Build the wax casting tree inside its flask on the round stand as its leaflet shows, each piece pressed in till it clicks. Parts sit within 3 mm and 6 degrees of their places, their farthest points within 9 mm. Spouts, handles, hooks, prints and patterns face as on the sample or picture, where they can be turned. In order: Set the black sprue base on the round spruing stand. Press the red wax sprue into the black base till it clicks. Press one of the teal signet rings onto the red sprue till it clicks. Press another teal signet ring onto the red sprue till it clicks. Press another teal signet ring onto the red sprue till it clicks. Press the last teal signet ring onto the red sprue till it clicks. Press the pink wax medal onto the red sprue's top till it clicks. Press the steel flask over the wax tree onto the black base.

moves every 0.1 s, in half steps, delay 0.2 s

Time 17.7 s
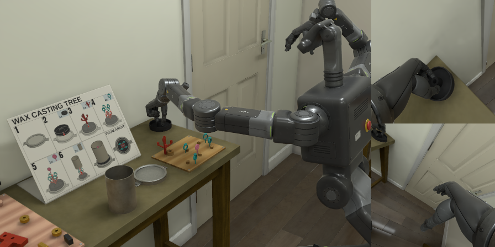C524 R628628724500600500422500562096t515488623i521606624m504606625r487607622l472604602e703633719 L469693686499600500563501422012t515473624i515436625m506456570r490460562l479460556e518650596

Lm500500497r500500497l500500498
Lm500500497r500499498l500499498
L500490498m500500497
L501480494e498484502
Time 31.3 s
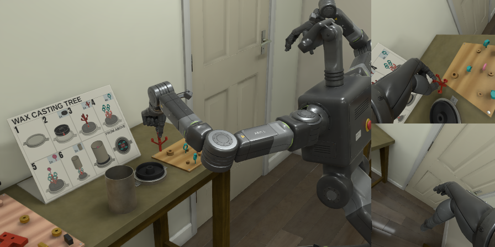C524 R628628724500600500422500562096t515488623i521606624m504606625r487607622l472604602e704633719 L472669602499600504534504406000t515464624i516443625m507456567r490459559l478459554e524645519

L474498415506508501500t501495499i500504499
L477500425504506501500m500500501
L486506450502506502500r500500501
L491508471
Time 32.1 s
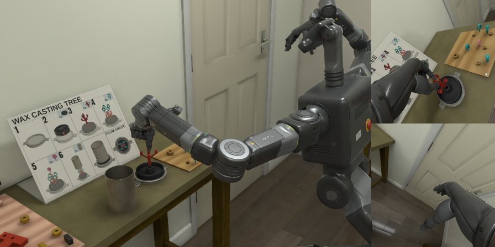C524 R628628724500600500422500562096t515488623i521606624m504606625r487607622l472604602e704633719 L466670581498600509527509404000t516463625i516442626m507456567r490459560l478459554e530647511

L500498500
Lr500500499
Lt500494498m500500499
hold
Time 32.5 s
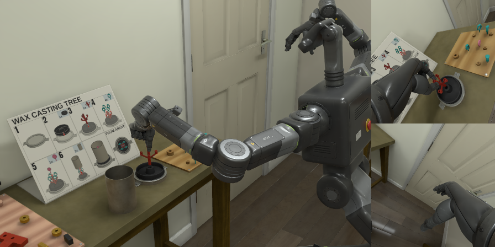C524 R628628724500600500422500562096t515488623i521606624m504606625r487607622l472604602e704633719 L466670581498600509527509404000t516464625i516443626m507456567r490459560l478459554e530647510

hold
L502500500496502501500
L500502500492504501500
L500502502490506500500
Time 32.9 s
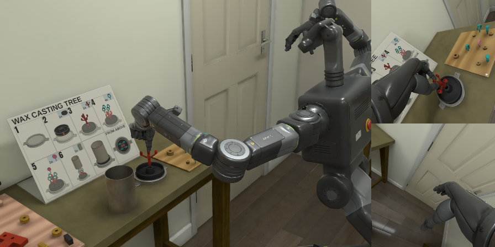C524 R628628724500600500422500562096t515488623i521606624m504606625r487607622l472604602e704633719 L466670581498600509527509404000t515464624i516443626m507456567r490459559l478459554e530647511

L500502502490506500500
L500502502
L502504502496502501500
L502506500
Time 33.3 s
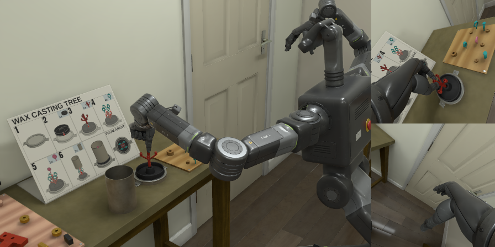C524 R628628724500600500422500562096t515488623i521606624m504606625r487607622l472604602e704633719 L465671581498600503524503403000t515464624i516443626m507456567r490459559l478459554e528647513

L502510500
L500514500
L500518500
L500520500
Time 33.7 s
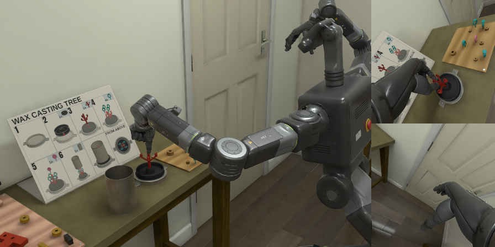C524 R628628724500600500422500562096t515488623i521606624m504606625r487607622l472604602e704633719 L466673581498600502523502403000t515464624i516443626m507456567r490459559l478459554e529647513

L502516500
L502510500
hold
hold
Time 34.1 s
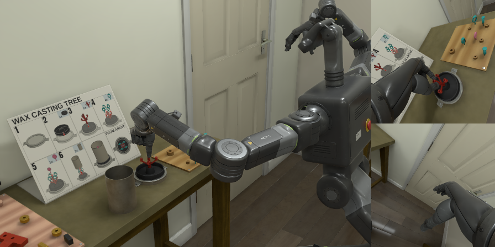C524 R628628724500600500422500562096t515488623i521606624m504606625r487607622l472604602e704633719 L466676581498600502523502403000t515464624i516443626m507456567r490459559l478459554e529648512

hold
L500500500500498500500
L500500500500496500500
L500500500500494500500
L502498500
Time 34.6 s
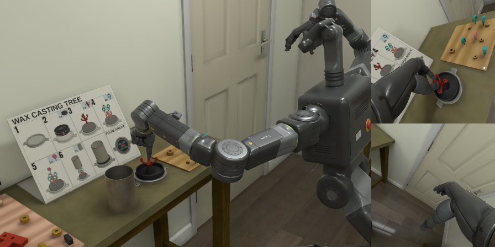C524 R628628724500600500422500562096t515488623i521606624m504606625r487607622l472604602e704633719 L465677581498600502525502403000t515464624i516443625m507456567r490459559l478459554e529648512

Lt501495499i501504499
Lt501496499
Lt500499500i500501500
Lt500501500i499500500
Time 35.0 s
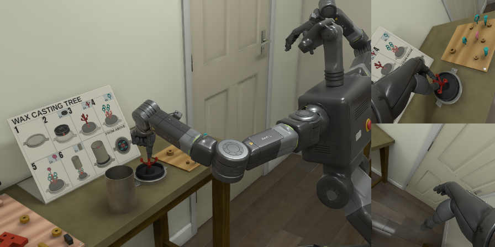C524 R628628724500600500422500562096t515488623i521606624m504606625r487607622l472604602e704633719 L466677581498600502526502404000t516464625i516443626m507456567r490459559l478459554e530648511

L500498500500498498500t500501500i500499500
L500498500498498498500t500502500i500498500
L500498500498500498500t500502500i500497500
L502494502498500498500t500505500i499494500m500500501r500500501l500500501
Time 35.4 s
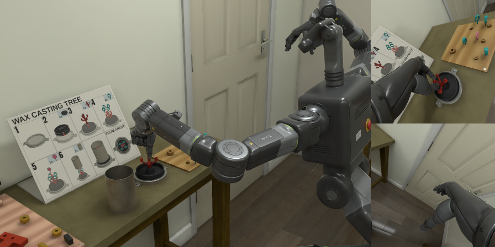C524 R628628724500600500422500562096t515488623i521606624m504606625r487607622l472604602e704633719 L466677581499600501527502404002t515466625i516441626m507456567r490459559l478459554e529648512

L502484502498500498500m500500502r500501503l500501502
L502474500r500501505l500501504
L503470491m500500502l501501504
L506470485m500500502
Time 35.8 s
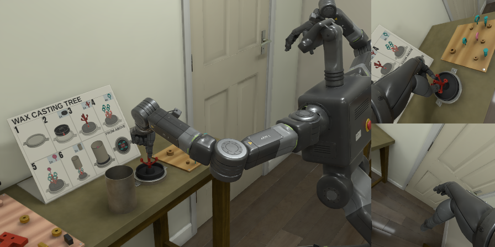C524 R628628724500600500422500562096t515488623i521606624m504606625r487607622l472604602e704633719 L466674581500600500527500404009t515470625i515436626m507456568r490460562l478460556e529647513

L507478481r500500502
L507486481m499500502l500500501
L504492487m499500502
Lm500500502
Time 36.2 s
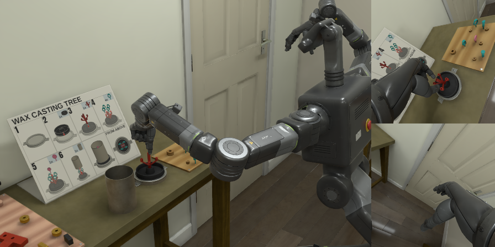C524 R628628724500600500422500562096t515488623i521606624m504606625r487607622l472604602e704633719 L467670578500600500527500404010t515470625i515435626m507456570r490460566l479461559e530647511

Lm500500502
L502498500m500500502
hold
Lm500500501
hold
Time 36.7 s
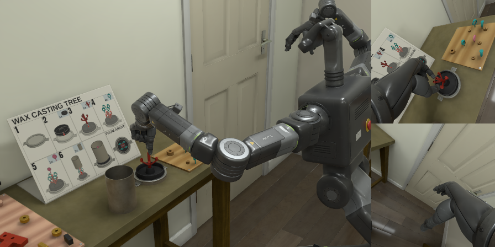C524 R628628724500600500422500562096t515488623i521606624m504606625r487607622l472604602e704633719 L467670577500600500527500404010t515470625i515435626m506456573r490460566l478461559e530647511

L500502500
L500510500
L500516500
L500516500
L500514500
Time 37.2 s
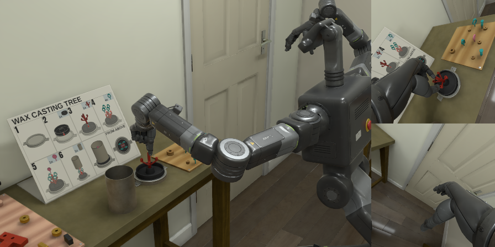C524 R628628724500600500422500562096t515488623i521606624m504606625r487607622l472604602e704633719 L467672577500600500527500404010t515470625i515435626m506456574r490460566l478461559e530647511

L500516500
L500524498
L497532496i500499500
L497538494
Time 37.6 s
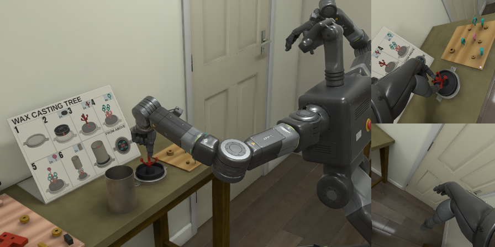C524 R628628724500600500422500562096t515488623i521606624m504606625r487607622l472604602e704632719 L467673577499600501527502404009t515470625i515438625m506456574r490460566l478461559e531647510

L497544492
L496546490i499496501
Li499495502
Li499494503
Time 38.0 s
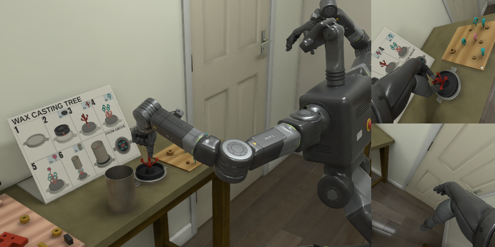C524 R629628724499600500422500562096t515488623i521606624m504606625r487607622l472604602e704633719 L467673578498600504527504404008t515470625i516439624m506456574r490460566l478461559e531648509

hold
Li499493503
L496542490i499492503
L499524494i499491503
L499504496
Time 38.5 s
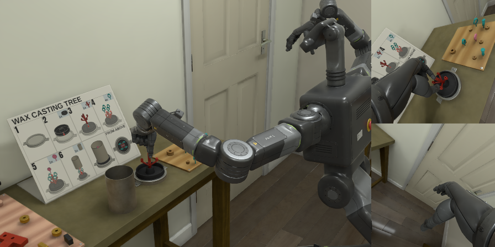C524 R629628724500600500422500562096t515488623i521606624m504606625r487607622l472604602e704632719 L467673577498600504527505404008t515470625i516439624m506456574r490460566l478461559e531648509

L500496498i499492502
L500492502
L498492511
L497496521i500502500
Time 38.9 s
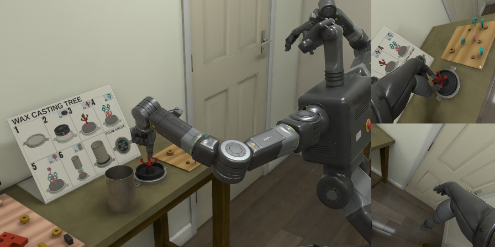C524 R627628723500600500422500562096t515488623i521606624m504606625r487607622l472604602e704633719 L467673576500600501527501404012t515470625i515431627m506456574r490460566l478461559e530648510

L498504523i501505499e489492510
L497512519
L498516511i500503499
L499518504
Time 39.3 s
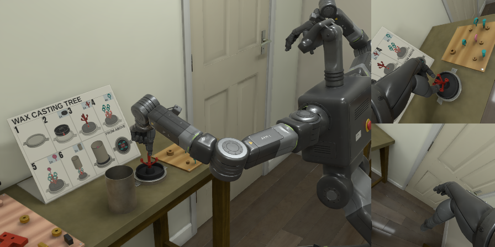C524 R628628724500600500422500562096t515488623i521606624m504606625r487607622l472604602e703633719 L466673580500600500527500404010t515471625i515434626m506456574r490460566l478461559e529647512

L500516500
L500512500
hold
hold
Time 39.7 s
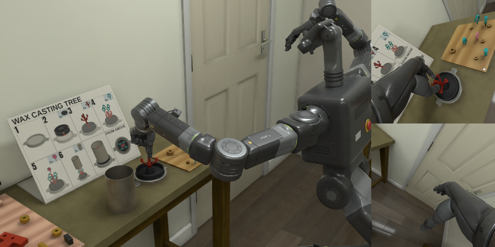C524 R628628723500600500422500562096t515488623i521606624m504606625r487607622l472604602e703633719 L466676581500600500527500404010t515471625i515435626m506456574r490460566l478461559e529647512

hold
Lt500494500i501507500
hold
Lt500494500i501507500
Lt500494500i501507500
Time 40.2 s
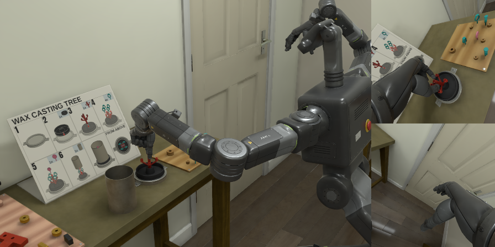C524 R628628724500600500422500562096t515488623i521606624m504606625r487607622l472604602e703633719 L466677581500600500527500404003t515466625i516440626m506456574r490460566l478461559e529647512

Lt500496500i500504500
Lt500495498i501506497
Lt500492497i501509496m500500497r500500497l501500497
hold
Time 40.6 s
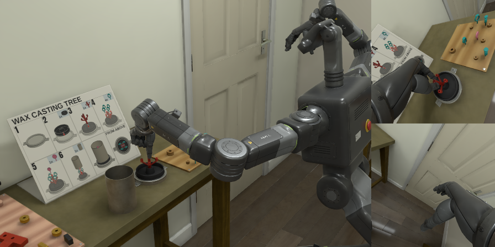C524 R628628724500600500422500562096t515488623i521606624m504606625r487607622l472604602e703633719 L466677581500600500527500404000t515464625i516443627m506456574r490460566l478461559e529647512

Lt501490497i502510497m500500497r500500497
L502498500i502510497m500500497r500500497l501500498
Lm500500497l500500498
Li501510497m500500497r500500497l500500498
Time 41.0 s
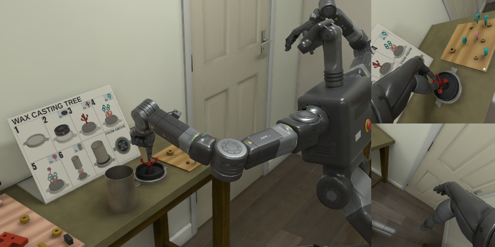C524 R628628724500600500422500562096t515488623i521606624m504606625r487607622l472604602e703633719 L466677581500600500527500404000t515464625i517444626m506456570r490460562l479461556e529647512

hold
Lm500500497r500499498l500499498
hold
L500496500
Lm500500499r500499499l500499499
